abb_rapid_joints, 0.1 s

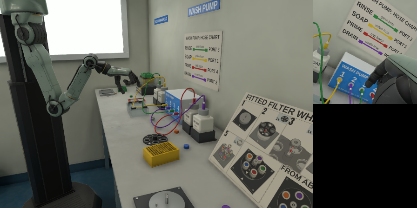R joints -42 7 138 18 -88 -4, 383 405 198, 10 38 -92, 51 78 38, 53, tips 20 7 149, 20 106 150, 7 52 90, -13 49 79. Torso joints 685. Base. Camera 1403 -246 458, -74 61 -29, 64 77 -1
MoveAbsJ [-42.3,7.4,138.0,18.1,-87.8,-4.1], vmax, fine, tool0;
g_MoveTo 52.9;
Set_thumb [19.9,7.0,148.6];
Set_index [19.6,105.7,150.1];
Set_middle [7.4,52.3,89.7];
Set_ring [-13.3,48.8,79.2];
Set_torso [685.2];
Set_base [0.0,0.0,0.0];

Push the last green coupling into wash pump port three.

Stop;
